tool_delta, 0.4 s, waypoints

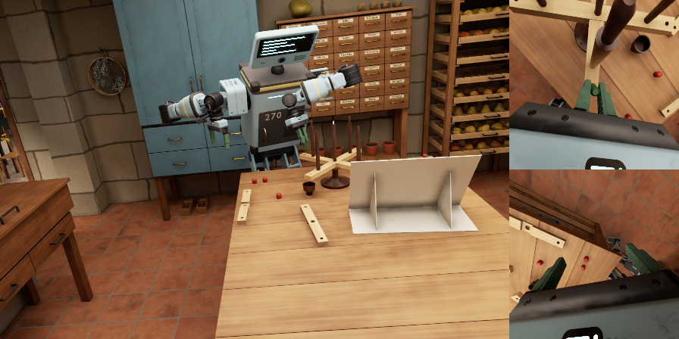R -223 540 1758, 0 100 0, -60 0 80, 110. L 179 582 1808, 25 91 -32, -79 0 -61, 13. Base. Camera 1567, -4 36 93, 99 11 0

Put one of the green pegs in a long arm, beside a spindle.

R500500500 L492499506500501500487 B500500500
